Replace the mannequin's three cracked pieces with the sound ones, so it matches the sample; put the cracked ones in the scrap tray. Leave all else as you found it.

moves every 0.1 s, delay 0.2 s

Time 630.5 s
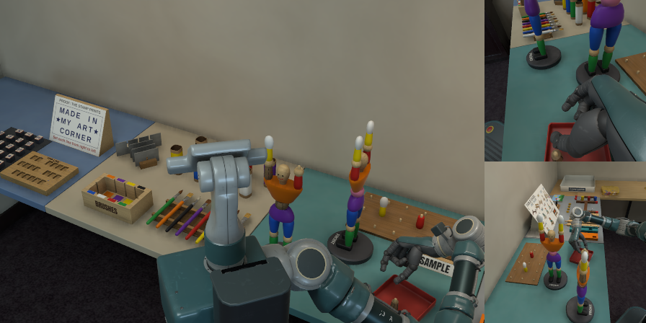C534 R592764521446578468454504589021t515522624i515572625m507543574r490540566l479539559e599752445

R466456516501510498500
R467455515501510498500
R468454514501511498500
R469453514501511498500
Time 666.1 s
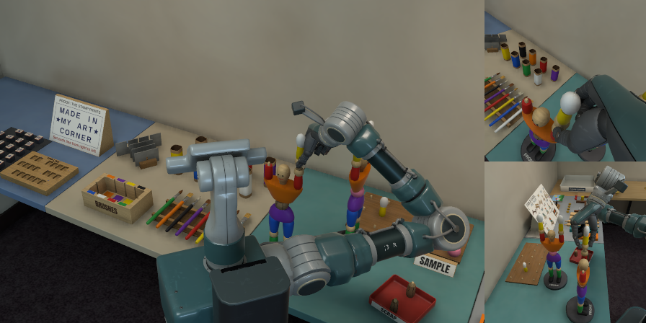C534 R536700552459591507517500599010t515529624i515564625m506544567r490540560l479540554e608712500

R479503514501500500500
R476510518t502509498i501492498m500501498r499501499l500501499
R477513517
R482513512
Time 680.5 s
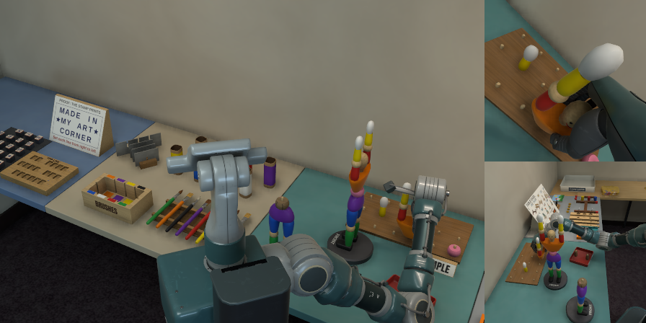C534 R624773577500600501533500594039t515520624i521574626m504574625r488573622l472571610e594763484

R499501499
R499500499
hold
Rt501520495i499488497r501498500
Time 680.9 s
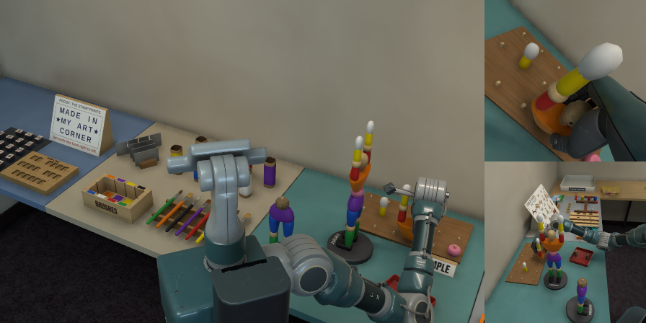C534 R624775576500600500533500594039t515520624i521574626m504574625r488573622l472571610e593763483

hold
R499501499
R499504499t501519496i499489498
R499505499t500509498i500495499m500498499r500499500
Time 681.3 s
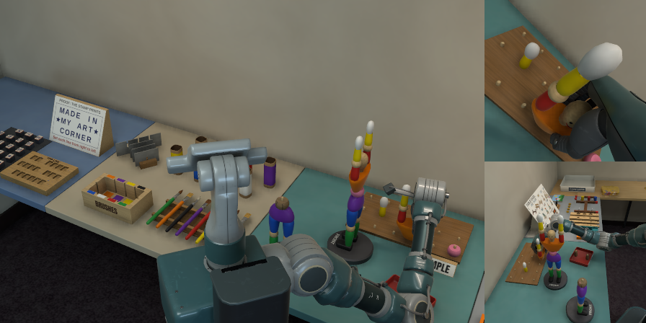C534 R624775576500600500533500594039t515520624i520574625m504574625r488573622l472571610e593763483

Rt500499500i501500500m501500500r499500500
Ri500501500m500501500r500501500l500501500
Rt500499500i500502500m500502500r500502500l500502500
Rt500499500i500502500m500503500r500503500l500503500
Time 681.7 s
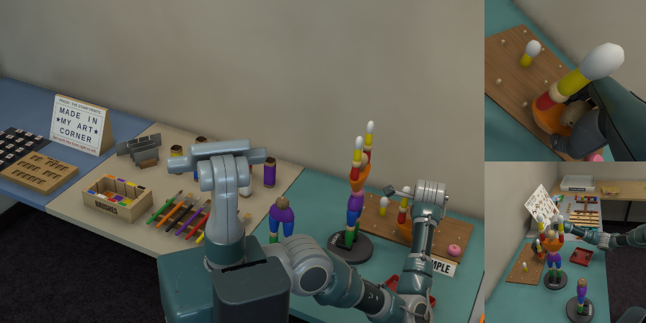C534 R624776576500600501533499594040t515519624i520575625m504574625r488573622l472571610e593764483

Rt500497500i500503500m500503500r500504500l500504500
Rt500491500i500508500m500508500r500510500l500514500
Ri500506500
hold
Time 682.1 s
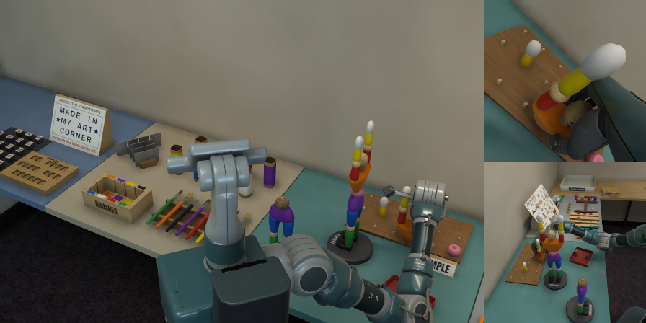C534 R624776576500600501533499594045t515517624i521577625m504577625r488576622l472574610e593764483

Rm500501500
hold
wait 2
R500495499t500501500
R500491499
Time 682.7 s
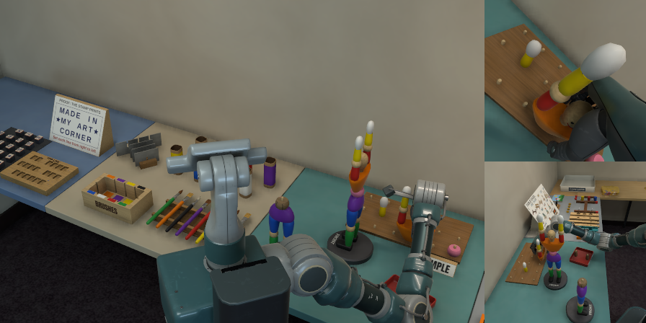C534 R624777576500600501533499594061t515509624i521584625m504584625r488585622l472587610e593764483

R500484499
R499478499t500503500i500497500m500497500r500498500l500498500
R499467500500499500500t500505500i500495500m500495500r500495500l500496500
R499457500500498500500t500501500i501500500m500499500l500496500
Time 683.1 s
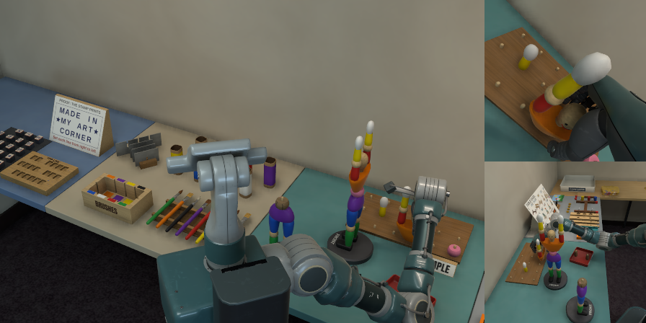C534 R624772576500600501533499594060t515510624i521584625m504584625r488585622l472587610e594763484

R499448499500496500500t501506500i500498500m500499500l500497499
R499443498500495500500t500502500i500498500m500498500l500500499
R497441499500495500500t500505500i500496500m500498500l500499500e517464514
R495441499500495500500t501512498i500493499m500496499
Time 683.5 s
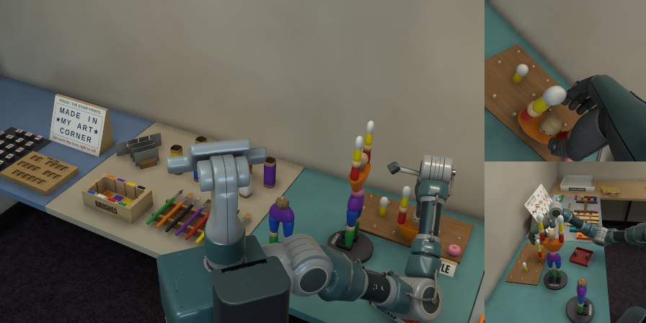C534 R624757576500600501531499595053t515513624i521581625m504581625r488580622l472582609e598756488

R493441499500495500500t500499500i500501500m500499500
R491441500500496500500i500502500
R487442500500497500500
R482444500500497500500i500501500
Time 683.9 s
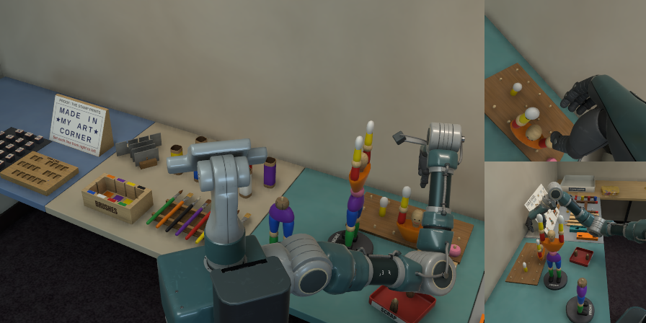C534 R622730576500600501523499597043t515519624i521577625m504578625r488580622l472581609e604741494

R477447500500497500500
R472449500500496500500
R466452501500495500500
R460456501500494500500
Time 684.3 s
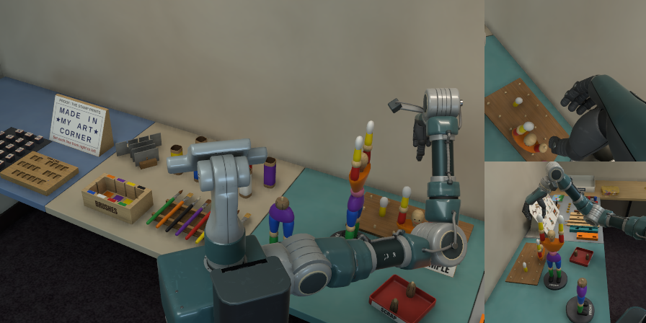C534 R615708577500600500519500598049t515515624i521579625m504578625r488580622l472581609e608723498

R455461501501492500500
R452466500501490500500
R449473500500487501500
R446480499500485501500
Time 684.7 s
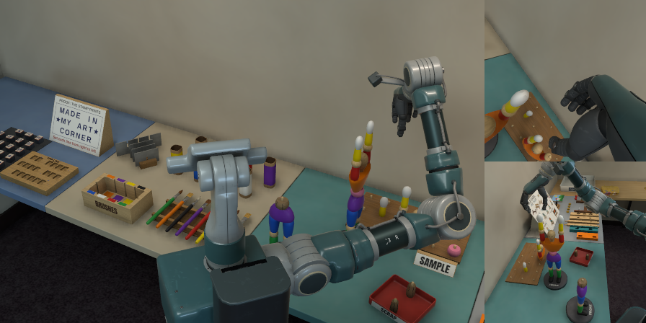C534 R598691578501600501509499600049t515515624i521579625m504578625r488580622l472581609e609703498

R443490498500483501500e495483504
R442499496500482501500
R445511493500481501500
R448521490501480501500
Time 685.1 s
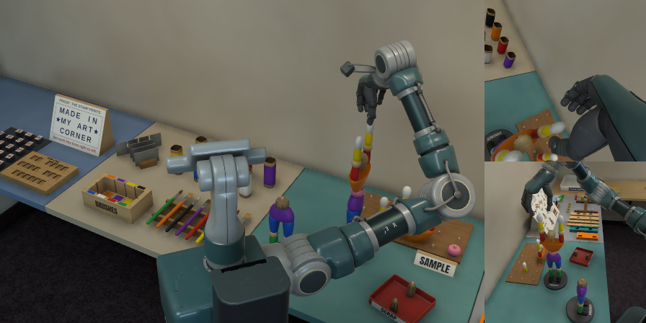C534 R579684578501600500490500600049t515515624i521579625m504578625r488580622l472581609e607691498

R453531488501480501500
R457537486500481501500
R460541484500483501500
R461543482500484501500
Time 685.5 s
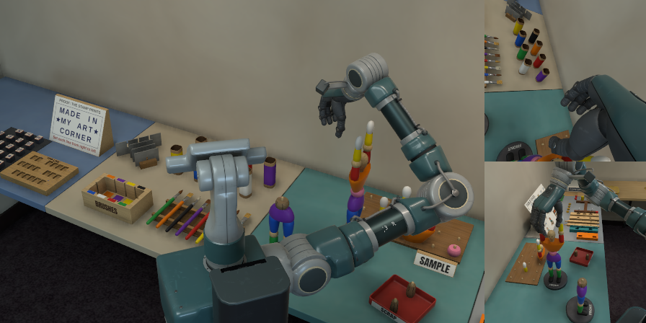C534 R555693574500600501461500592049t515515624i521579625m504578625r488580622l472581609e606692500

R461541480500486501500
R461539478500488500500
R460536475500491500500
R462534474500493501500
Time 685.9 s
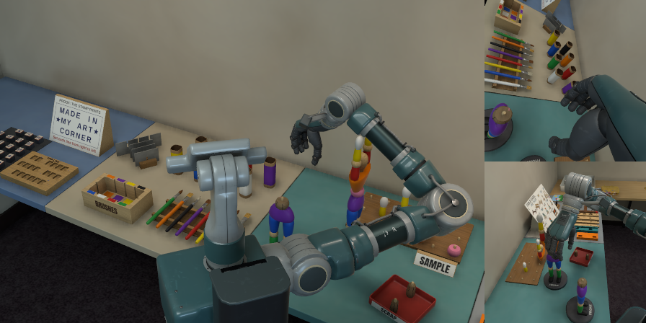C534 R539710567500600500442500581049t515515624i521579625m504578625r488580622l472581609e608700500

R471532480500495501500
R482529487
R491519493
hold
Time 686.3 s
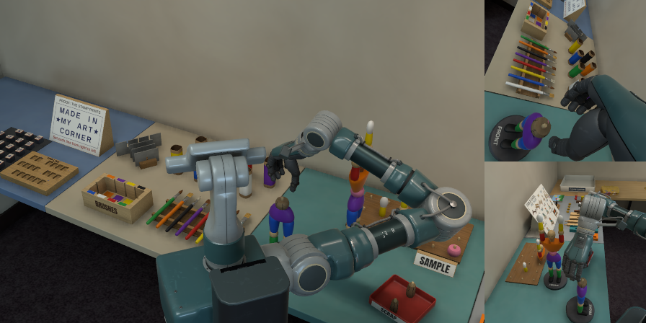C534 R526724559500600500435500576049t515515624i521579625m504578625r488580622l472581609e608703500

hold
hold
R501506497
R502514495t500502500i500498500m500498500r500497500l500498500
